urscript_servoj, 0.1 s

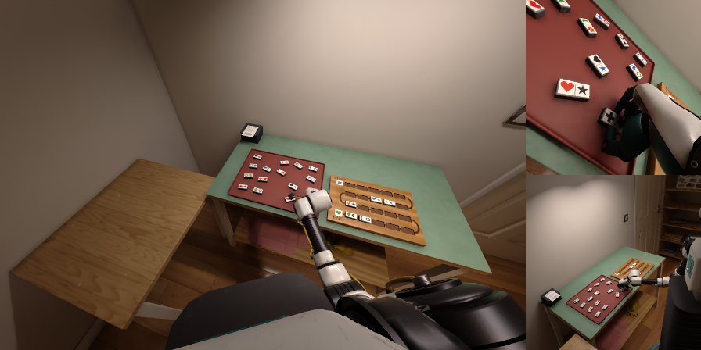R joints 4 8 86 -8 -57 29, 469 -326 6, 1 0 -100, 91 -41 0, 13, tips 17 27 106, 17 66 108, 6 44 71, -10 40 63, -21 39 57. Torso joints 443. Base. Camera 68 -20 744, 65 -14 -75, -21 -98 0
servoj([0.0712, 0.1444, 1.5077, -0.1478, -0.9869, 0.4991])
rq_move(221)
set_thumb([0.017, 0.027, 0.106])
set_index([0.017, 0.066, 0.108])
set_middle([0.006, 0.044, 0.071])
set_ring([-0.010, 0.040, 0.063])
set_little([-0.021, 0.039, 0.057])
set_torso([0.443])
set_base([0.000, 0.000, 0.0000])

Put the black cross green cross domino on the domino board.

servoj([0.0689, 0.1448, 1.5191, -0.1468, -0.9959, 0.4978])
rq_move(255)
set_thumb([0.017, 0.032, 0.104])
set_index([0.019, 0.059, 0.105])
set_middle([0.006, 0.044, 0.069])
set_ring([-0.010, 0.040, 0.061])
set_little([-0.020, 0.039, 0.055])
set_base([0.000, 0.000, 0.0002])
